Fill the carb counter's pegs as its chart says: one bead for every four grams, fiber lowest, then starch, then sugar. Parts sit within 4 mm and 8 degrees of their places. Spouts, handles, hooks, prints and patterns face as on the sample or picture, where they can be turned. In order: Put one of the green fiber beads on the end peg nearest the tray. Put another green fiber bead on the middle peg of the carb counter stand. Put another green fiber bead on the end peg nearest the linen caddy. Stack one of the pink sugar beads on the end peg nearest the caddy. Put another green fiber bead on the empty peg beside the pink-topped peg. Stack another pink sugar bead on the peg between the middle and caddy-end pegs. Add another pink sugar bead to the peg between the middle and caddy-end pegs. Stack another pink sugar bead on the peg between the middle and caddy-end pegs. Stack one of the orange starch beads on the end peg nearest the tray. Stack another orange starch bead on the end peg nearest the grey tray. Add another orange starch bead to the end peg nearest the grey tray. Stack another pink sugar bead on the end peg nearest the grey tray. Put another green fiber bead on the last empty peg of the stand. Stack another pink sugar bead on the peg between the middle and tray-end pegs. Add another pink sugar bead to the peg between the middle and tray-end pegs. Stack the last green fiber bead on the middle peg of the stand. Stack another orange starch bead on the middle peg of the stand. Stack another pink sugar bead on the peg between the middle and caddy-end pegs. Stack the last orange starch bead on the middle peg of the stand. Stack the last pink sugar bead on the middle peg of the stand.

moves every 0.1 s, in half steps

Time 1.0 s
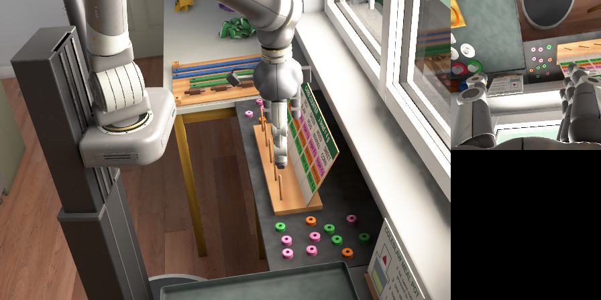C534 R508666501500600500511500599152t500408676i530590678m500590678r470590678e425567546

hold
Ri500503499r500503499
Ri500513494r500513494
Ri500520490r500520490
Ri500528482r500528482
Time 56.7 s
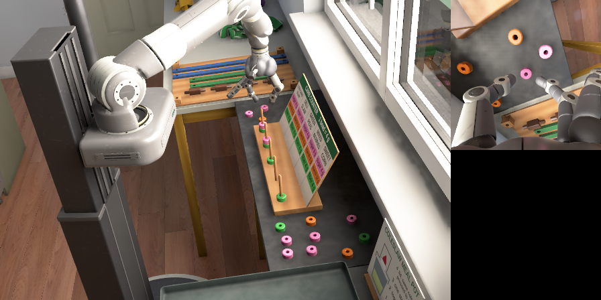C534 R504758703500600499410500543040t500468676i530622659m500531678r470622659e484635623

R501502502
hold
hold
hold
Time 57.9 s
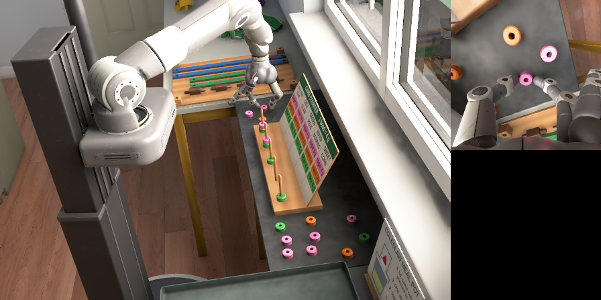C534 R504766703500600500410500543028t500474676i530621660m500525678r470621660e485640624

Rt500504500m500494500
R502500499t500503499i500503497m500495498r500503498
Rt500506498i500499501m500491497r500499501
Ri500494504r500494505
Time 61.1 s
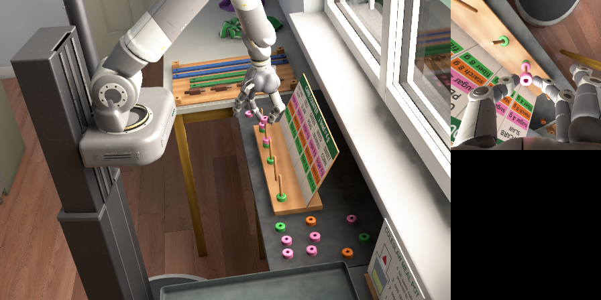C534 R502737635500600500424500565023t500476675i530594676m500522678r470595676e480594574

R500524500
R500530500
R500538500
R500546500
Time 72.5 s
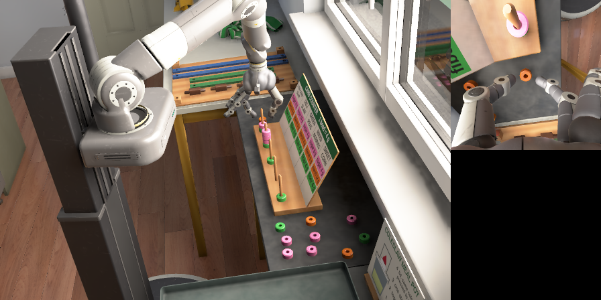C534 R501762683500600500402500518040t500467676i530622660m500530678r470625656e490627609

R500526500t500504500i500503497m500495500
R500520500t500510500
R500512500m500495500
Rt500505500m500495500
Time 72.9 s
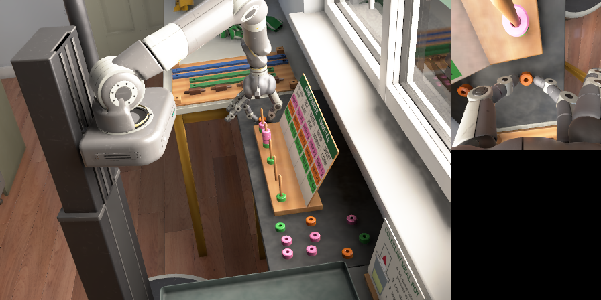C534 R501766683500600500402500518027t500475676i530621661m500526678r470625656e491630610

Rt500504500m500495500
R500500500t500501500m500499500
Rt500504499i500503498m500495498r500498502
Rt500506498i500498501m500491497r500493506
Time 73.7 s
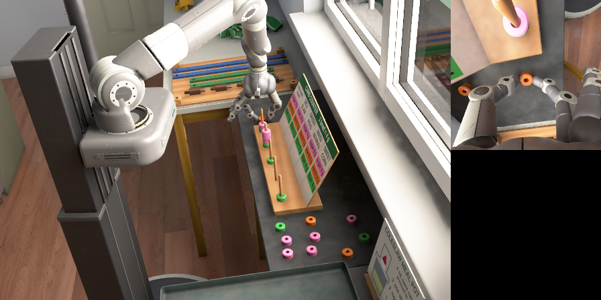C534 R501764683500600500402500518023t500477676i530613666m500523678r470615665e491629610

R505446488i500492505r500492505
R508426477i500492505r500492505
R512416463i500495503r500492505
R515414452i500494503r500492505
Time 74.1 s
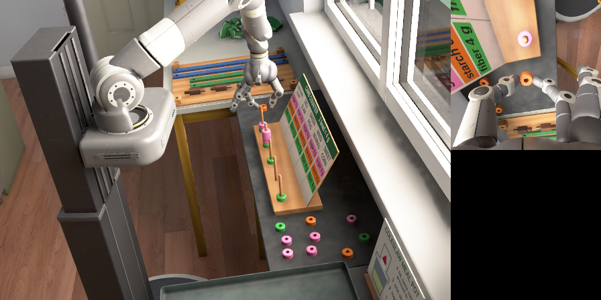C534 R503748677500600500402500518023t500477676i530605672m500523678r470605671e489618603

R519418441i500495503r500492505e494440433
R518426432r500492504
R517440420i500496502
R513452413
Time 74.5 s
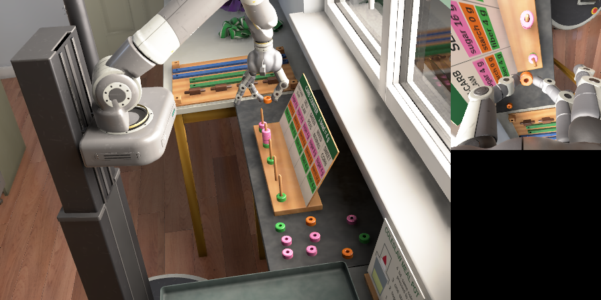C534 R507733661500600500402500518023t500477676i530599675m500523678r470597675e486605587

R511466406r500497501
R507478400i500498501
R507488398
R504494397498502501500
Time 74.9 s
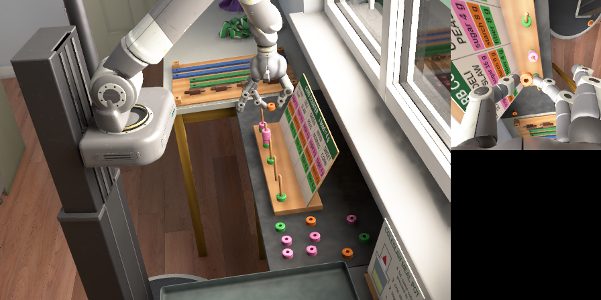C534 R509728639500600500402500518023t500477676i530597676m500523678r470594676e481595571

R502500398498510501500
R502502398498516501500e476480438
R502504398499522502500e475482441
R502506398501526502500e473480447
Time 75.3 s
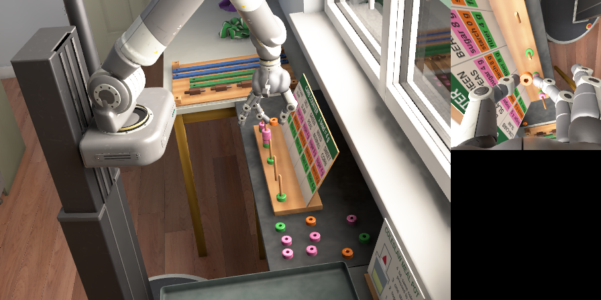C534 R509729616500600500405500532023t500477676i530597676m500523678r470594676e476590558

R500506398500526500500e470480452
R500506398498526501500e470482452
R500508398498526501500
R498510399498526501500
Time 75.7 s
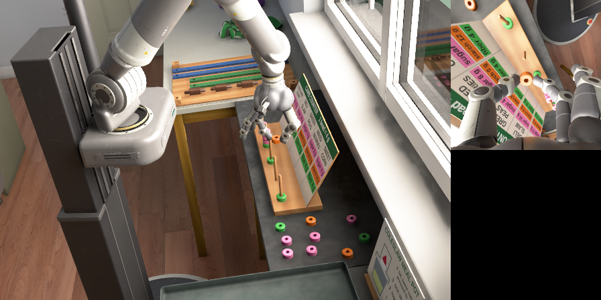C534 R509731594500600500413500550023t500477676i530597676m500523678r470594676e469586547

R498510399498526501500
R496510399500524500500
R498512405500518500500
R497512416498514501500
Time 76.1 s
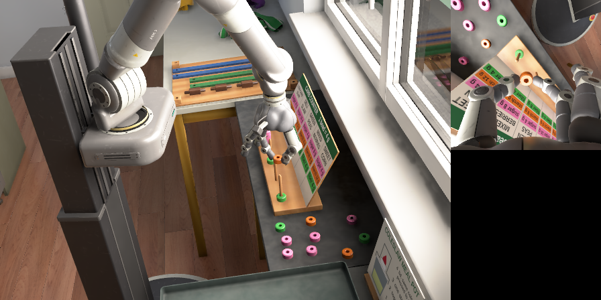C534 R508733572500600500423500563023t500477676i530597676m500523678r470594676e463584538

R498510442
R501506466
R499502484
R500500494
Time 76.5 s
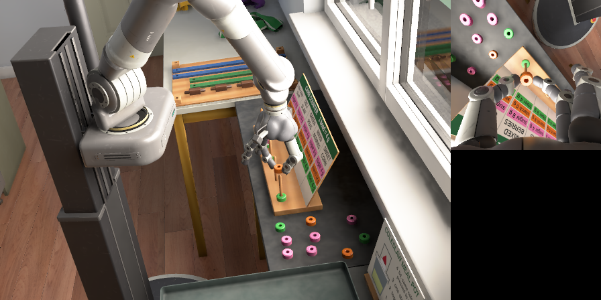C534 R508734565499600500424500565023t500477676i530597676m500523678r470594676e461584534

hold
R500500500
hold
hold
R502508499
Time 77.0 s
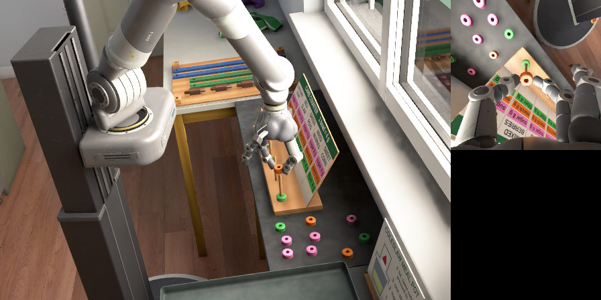C534 R508734565500600499424500565023t500477676i530597676m500523678r470594676e461584534

R502518499
R502522499
R500524500
R501530502
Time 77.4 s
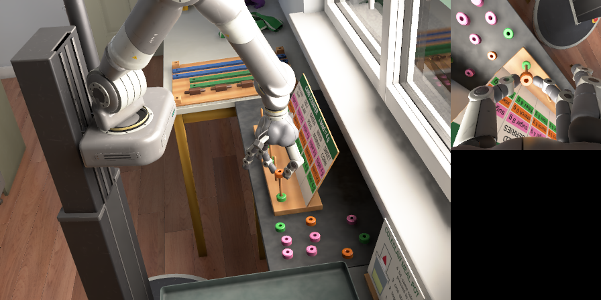C534 R508739565499600499424500565023t500477676i530597676m500523678r470594676e465587534

R500536500
R500544500502500499500
R500548500
R498546501
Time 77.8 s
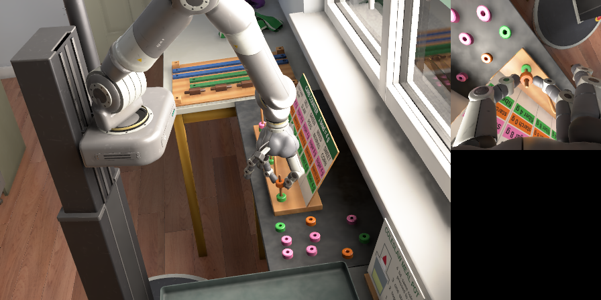C534 R509748565499600500424500565023t500477676i530597676m500523678r470594676e472593535

R500542500t500504499m500494498
R500532500t500501500m500498500
R499522498t500499500m500501500
Rt500498500m500502500
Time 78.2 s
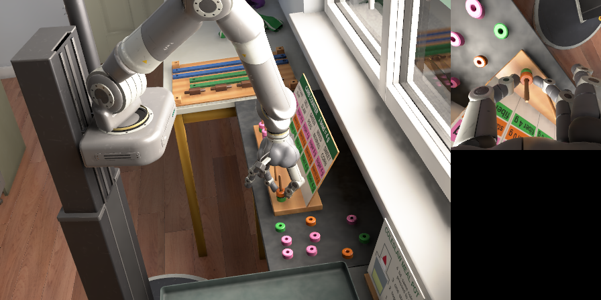C534 R509756565500600500424500565025t500476676i530597676m500524678r470594676e477597537

R500502500t500496500m500503500
Rt500495500m500504500
Rt500493500i500514492m500505500r500514493
Ri500517490r500520489
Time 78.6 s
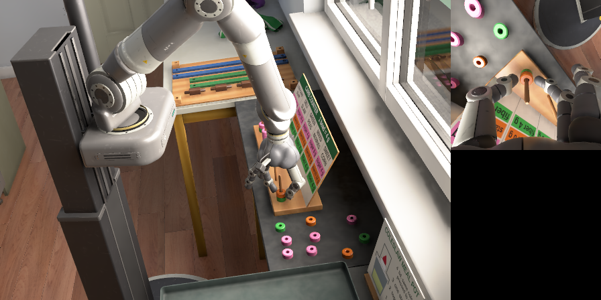C534 R509756565500600500424500565034t500471676i530599675m500528678r470596675e478597537

Rt500496500i500516490r500522486
R500498500i500514490r500516489
R498488499i500512490r500512491
R496476493i500510492r500508494
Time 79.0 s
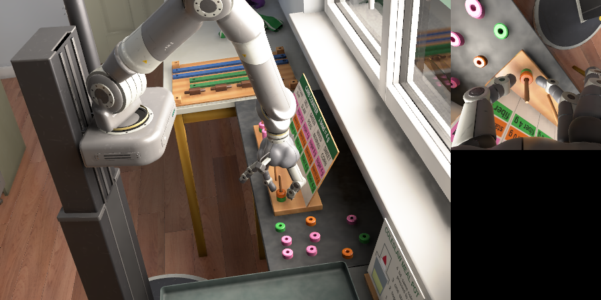C534 R508755565500600500424500565040t500468676i530619662m500531678r470620661e477597537

R489462476500494500500
R485456461500488500500
R497462438500482500500r500501499
R517474422500476500500
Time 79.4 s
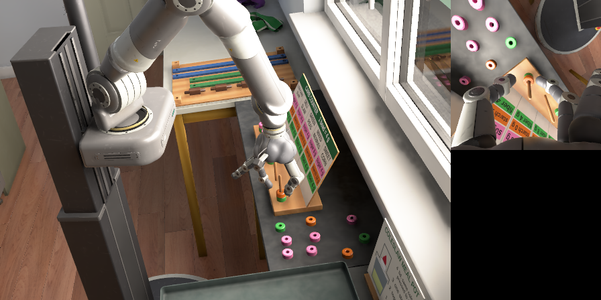C534 R507747557500600500418500558040t500468676i530625657m500531678r470624657e467591530

R540488414500472500500
R553500416500470500500
R561510420500468500500
R564516426500468500500
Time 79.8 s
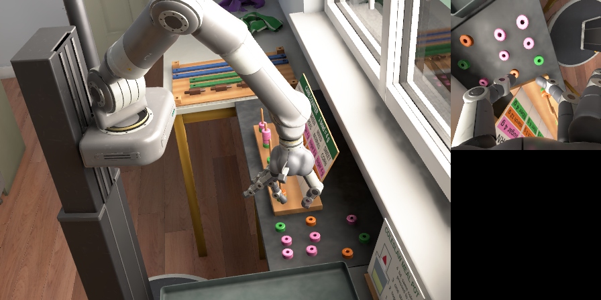C534 R517746538500600500407500538040t500468676i530625657m500531678r470623658e464597516

R569520426500470500500
R570522430500474500500
R570524432498482499500
R570526432498490499500
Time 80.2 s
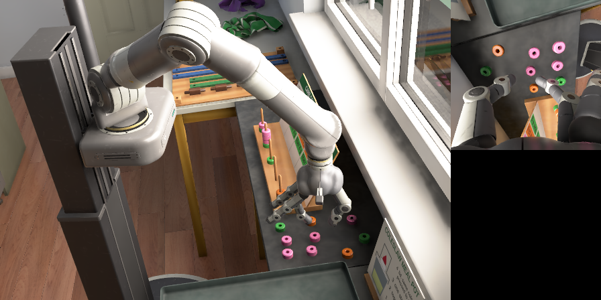C534 R532751523499600500402499519040t500468676i530624657m500531678r470623658e467609507

R565528438
R558530446e521558479
R540526464e515542487
R520518482
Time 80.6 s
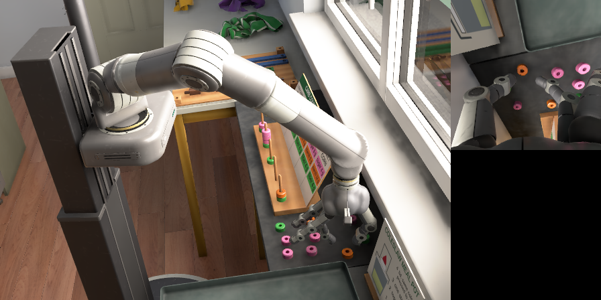C534 R544757511499600501402499518040t500468676i530624657m500531678r470623658e472621503

R509508493
R503504497
hold
hold
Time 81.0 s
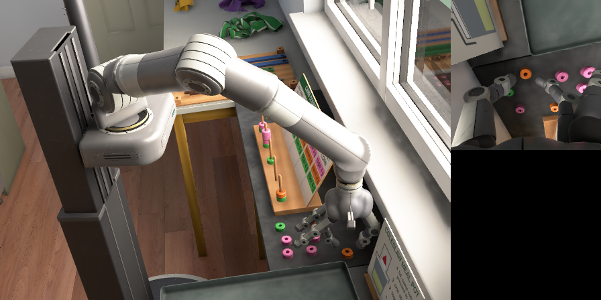C534 R546758510499600500402499518040t500468676i530624657m500531678r470623658e473623503

hold
R500512500
R499526498
R502532499
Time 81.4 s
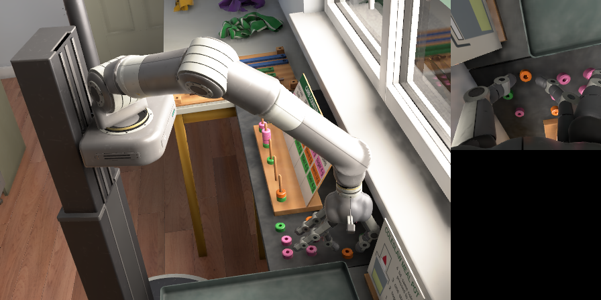C534 R546762510499600500402499518040t500468676i530624657m500531678r470623658e474625502

R502526499t500504500m500495500
R498518501t500505500m500489500
R498510501t500505500m500495500
R501506502t500505500m500494500
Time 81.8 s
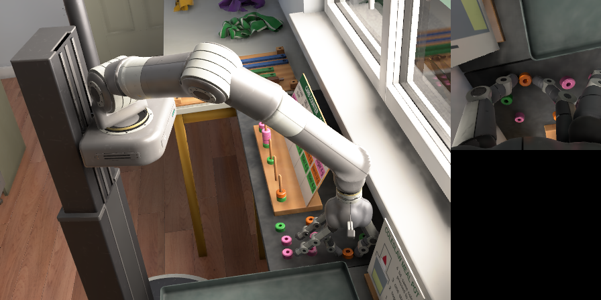C534 R546765510499600500402499518028t500472676i530624657m500523678r470623658e475628502

Rt500505500m500497500
R500502500t500505500
Rt500502499m500496498r500501499
Rt500504498i500497503m500491497r500498502
Rt500504498i500492507m500490496r500493506
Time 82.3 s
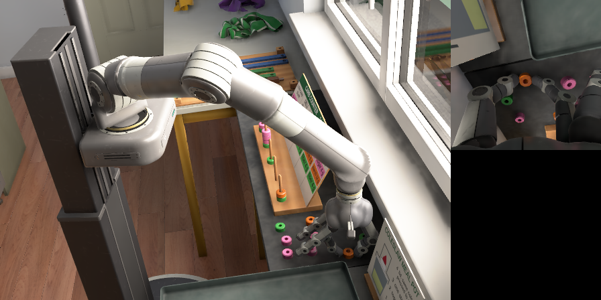C534 R546766510500600500402500518024t500474676i530623658m500522678r470622659e475628502

R498498501t500506498i500491508r500490508
R495488505i500491507m500491497r500490508
R491474513500502500500t500505499i500491506m500493498r500492506
R478456531500506500500t500503499i500495503m500496499r500497502
